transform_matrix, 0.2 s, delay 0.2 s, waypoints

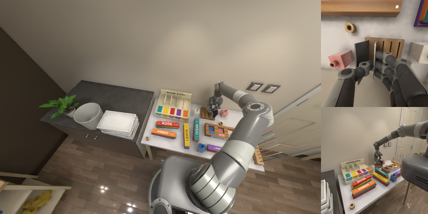R 741 -187 92, 0 -14 -99, 0 99 -14, 0, tips 0 -13 175, 30 9 178, 0 10 177, -30 9 178. Base. Camera 13 173 950, 59 14 -79, 22 -97 0
matrix: -1.000 -0.004 0.001 0.741 -0.004 0.990 -0.140 -0.187 0.000 -0.140 -0.990 0.092; gripper: 0.000; thumb: 0.000 -0.013 0.175; index: 0.030 0.009 0.178; middle: 0.000 0.010 0.177; ring: -0.030 0.009 0.178
base: 0.000 0.000 0.000

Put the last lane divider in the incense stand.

matrix: -1.000 -0.005 0.001 0.741 -0.005 0.997 -0.080 -0.187 0.000 -0.080 -0.997 0.107; thumb: 0.000 -0.002 0.171; index: 0.030 0.002 0.175; middle: 0.000 0.006 0.176; ring: -0.030 0.004 0.176
